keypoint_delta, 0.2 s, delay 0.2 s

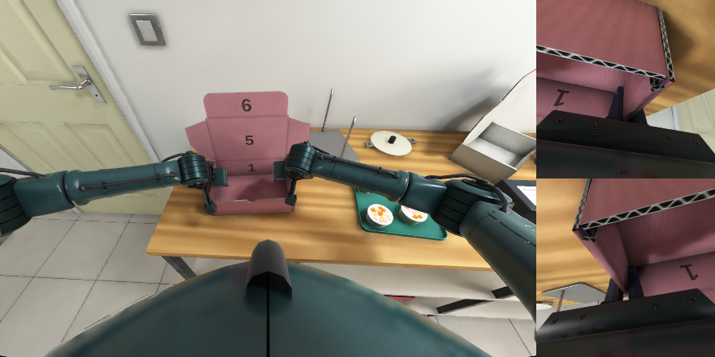R 67 490 442, -3 85 53, -100 1 -6, 9. L -172 500 423, -4 84 54, -100 0 -6, 9. Base. Head 0 49. Camera 534, 0 75 66, 100 0 0

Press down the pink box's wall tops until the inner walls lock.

R498513503498501499507502500 L500525503503501499494501499 B500500500
